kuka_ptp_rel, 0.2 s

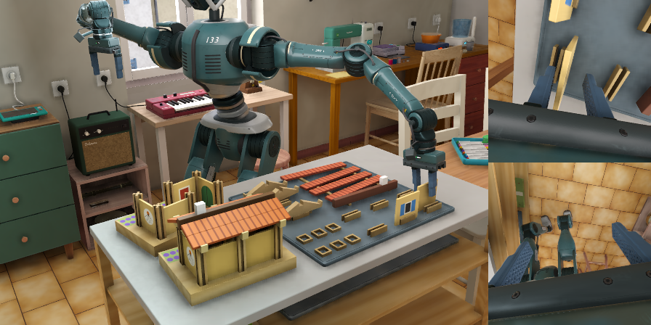R joints 129 57 -103 120 -62 97 -118, 350 -225 355, 0 0 -100, 0 -100 0, 110. L joints 85 105 -123 50 -65 55 -80, 100 808 63, 4 13 -99, -31 -94 -14, 39. Torso joints 408. Base. Camera 1479 1191 718, -74 -55 -38, -59 81 -4

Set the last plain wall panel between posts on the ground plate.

L: PTP_REL {A1 0.14, A2 -0.12, A3 -0.27, A4 -0.16, A5 0.18, A6 -0.06, A7 -0.14}
L: GRIP(0.0)
